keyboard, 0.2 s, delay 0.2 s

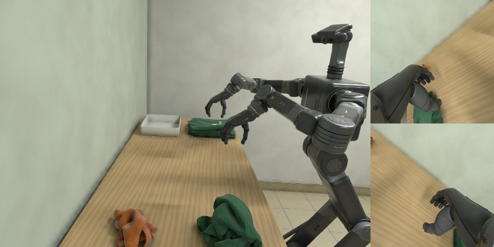R 188 395 1490, -3 100 1, -100 -3 6, 55, tips 15 12 124, 21 81 125, 4 82 125, -12 82 122, -28 85 109. L 219 386 1065, -3 100 0, 100 3 -6, 55, tips 15 -12 124, 21 -82 125, 4 -82 125, -13 -83 122, -28 -84 110. Base. Camera 678, 1 29 96, 100 -5 0

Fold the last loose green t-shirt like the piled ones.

B -3 45 0.0
